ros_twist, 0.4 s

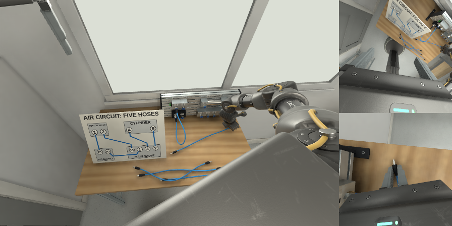R 393 -644 15, -3 -47 -88, -100 5 0, 12. L 450 82 678, 0 0 -100, 0 -100 0, 110. Base. Head -27 51. Camera 118 -34 807, 56 -29 -78, -46 -89 0

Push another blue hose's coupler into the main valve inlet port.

right_twist: {linear: {x: 0.000, y: -0.001, z: 0.035}, angular: {x: 0.00, y: 0.00, z: 0.00}}
right_gripper: {position: 0.000}
left_twist: {linear: {x: 0.000, y: 0.000, z: 0.000}, angular: {x: 0.00, y: 0.00, z: 0.00}}
left_gripper: {position: 0.110}
cmd_vel: {linear: {x: 0.000, y: 0.000}, angular: {z: 0.000}}
head: {pan: 0.00, tilt: 0.00}
